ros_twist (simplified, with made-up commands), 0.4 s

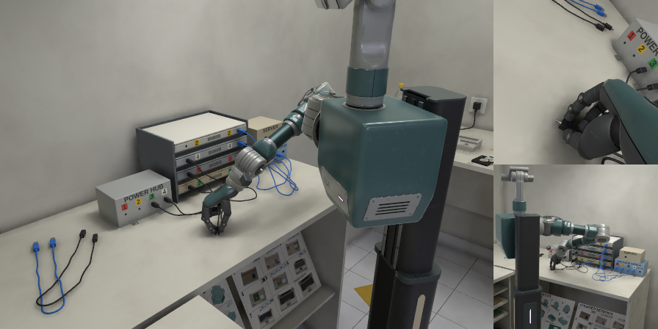R 315 -328 15, 2 16 -99, 99 -14 0, 6, tips 17 36 124, 26 58 125, 0 55 124, -10 40 61, -21 40 55. Base. Camera 408 691 639, -17 -91 -38, -98 18 -1

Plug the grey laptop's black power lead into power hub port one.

twist: {linear: {x: 0.011, y: 0.011, z: 0.022}, angular: {x: 0.00, y: 0.00, z: -0.02}}
gripper: {position: 0.000}
thumb: {thumb_x: -0.002, thumb_y: -0.020, thumb_z: 0.016}
index: {index_x: 0.002, index_y: 0.012, index_z: 0.006}
middle: {middle_x: 0.001, middle_y: 0.009, middle_z: 0.007}
ring: {ring_x: 0.000, ring_y: 0.001, ring_z: -0.006}
little: {little_x: -0.001, little_y: 0.001, little_z: -0.006}
cmd_vel: {linear: {x: 0.000, y: 0.000}, angular: {z: 0.000}}
